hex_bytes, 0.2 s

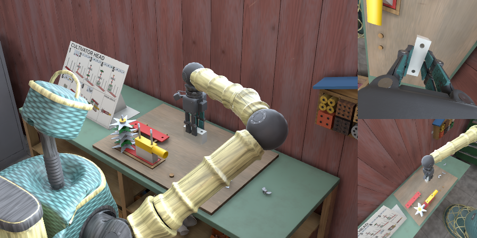R 32 1036 1552, 0 100 -1, 66 0 75, 30. Camera 1194, -2 54 84, 100 3 0

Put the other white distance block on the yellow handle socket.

9706B865A800800800D2A
